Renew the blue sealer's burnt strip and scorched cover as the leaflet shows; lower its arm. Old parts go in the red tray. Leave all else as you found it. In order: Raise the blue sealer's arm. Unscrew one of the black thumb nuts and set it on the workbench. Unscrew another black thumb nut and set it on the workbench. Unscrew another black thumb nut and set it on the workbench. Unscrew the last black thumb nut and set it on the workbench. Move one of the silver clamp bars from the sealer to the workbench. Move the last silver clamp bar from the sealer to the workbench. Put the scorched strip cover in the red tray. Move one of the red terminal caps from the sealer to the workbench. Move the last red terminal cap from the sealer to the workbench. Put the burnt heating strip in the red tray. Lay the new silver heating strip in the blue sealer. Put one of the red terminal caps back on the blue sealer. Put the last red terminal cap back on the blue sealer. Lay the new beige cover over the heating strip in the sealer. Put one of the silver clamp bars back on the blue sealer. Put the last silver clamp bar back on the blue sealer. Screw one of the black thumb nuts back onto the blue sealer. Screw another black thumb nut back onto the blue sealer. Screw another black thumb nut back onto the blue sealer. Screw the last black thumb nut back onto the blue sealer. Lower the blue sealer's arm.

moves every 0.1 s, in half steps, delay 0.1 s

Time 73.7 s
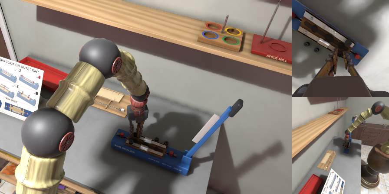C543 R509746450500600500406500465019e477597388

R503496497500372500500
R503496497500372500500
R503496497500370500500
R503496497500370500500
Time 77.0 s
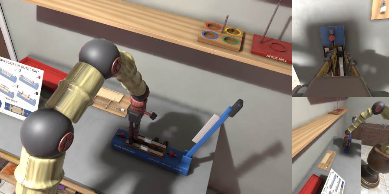C543 R509746450500600500559500581027e477598388

R500496498500630500500
R500496498500630500500
R500496498500628500500
R501498498500628500500
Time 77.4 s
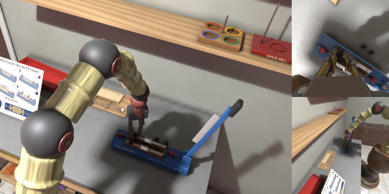C543 R509746450500600500600500504027e477598388

R501498498500628500500
R501498498500630500500
R500496498500628500500
R500496498500628500500
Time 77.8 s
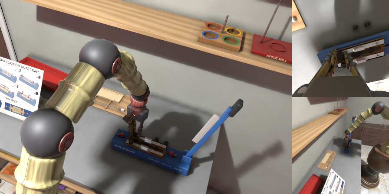C543 R509746450500600500574500433027e477598388

R499496496500628500500
R499496496500630500500
R500496498502630500500
R501496498502628500500
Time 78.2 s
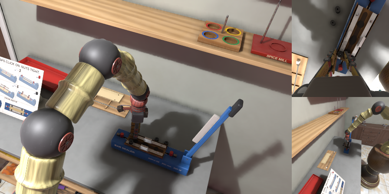C543 R509746449500600500494500400027e477598388

R501498498500628500500
R501498498500628500500
R500498498500628500482
R500496498500618500500
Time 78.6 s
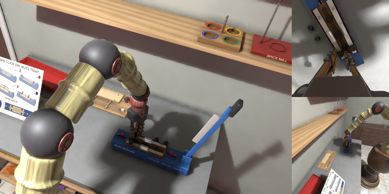C543 R509746450500600500419500441027e477598388

R500496498500600500500
R500496498500560500500
R500496498500524500500
hold
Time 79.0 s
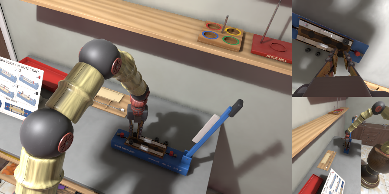C543 R509746449500600500400500496020e477598388

R504496499
hold
hold
hold
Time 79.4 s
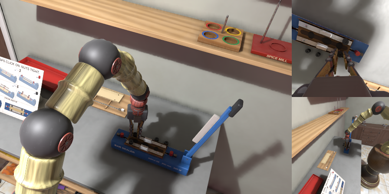C543 R509746449500600500400500496019e477598388

R504496499502450500500
R504496499502400500500
R504496499502372500500
R504496499502370500500
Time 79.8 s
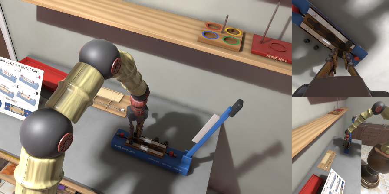C543 R509746449500600500410500456019e477598388

R502496500502370500500
R502496500502368500500
R502496500502368500500
R502496500502368500500
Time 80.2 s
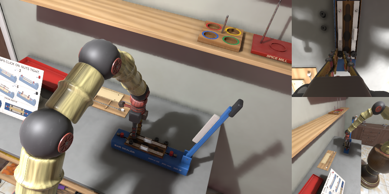C543 R509746449500600500478500402019e477598388

R502496500502370500500
R502496500500370500500
R502496500500370500500
R502496500500370502500
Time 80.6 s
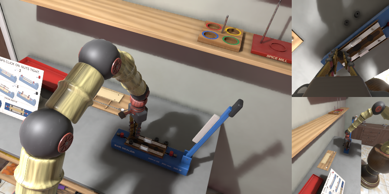C543 R509746449500600500562500422019e477598388

R501496498500370502500
R500496498500370500500
R500496498502370500500
R500496498500372502500
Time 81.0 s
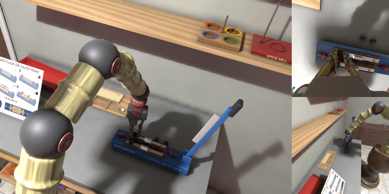C543 R509746450500600500599500512019e477598388

R501496498500372500500
R501496498500372500500
R501496498500370500500
R501496498500370500500
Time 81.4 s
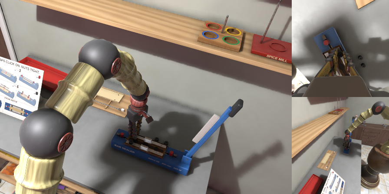C543 R509746450500600500554500584019e477598388

R501496498500370500500
R501496498500374500510
R501496498500384500508
R503496497500400500500
